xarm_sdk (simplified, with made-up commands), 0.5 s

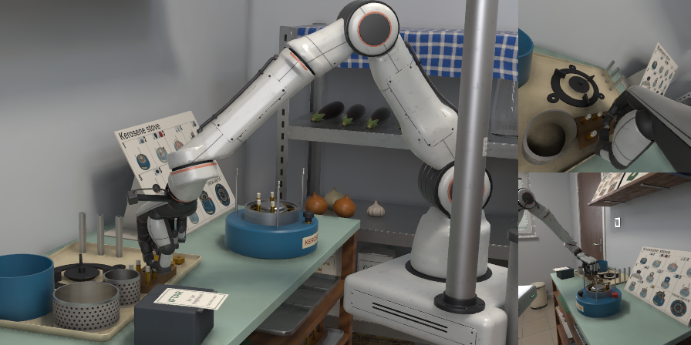R 514 386 36, 5 -3 -100, 95 -32 6, 0, tips 25 52 154, 26 78 156, 9 61 101, -14 57 90, -30 55 81. Base. Camera -789 1433 607, 68 -70 -21, -72 -70 2
arm.set_servo_cartesian([514.2, 386.0, 35.5, 176.6, 0.4, 71.5])
arm.set_gripper_position(0)
arm.move_thumb(24.7, 52.4, 153.8)
arm.move_index(26.3, 78.4, 155.6)
arm.move_middle(9.1, 61.1, 101.2)
arm.move_ring(-13.9, 56.9, 90.2)
arm.move_little(-29.7, 55.3, 81.1)
base.move(0.0, 0.0, 0.0)

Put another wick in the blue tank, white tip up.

arm.set_servo_cartesian([513.7, 384.1, 53.7, 176.5, -0.2, 71.5])
arm.set_gripper_position(1)
arm.move_thumb(25.7, 59.5, 151.8)
arm.move_index(27.3, 72.4, 153.6)
arm.move_middle(9.2, 61.2, 92.8)
arm.move_ring(-13.7, 57.8, 82.6)
arm.move_little(-29.5, 57.3, 74.7)
base.move(0.1, -0.1, 0.0)
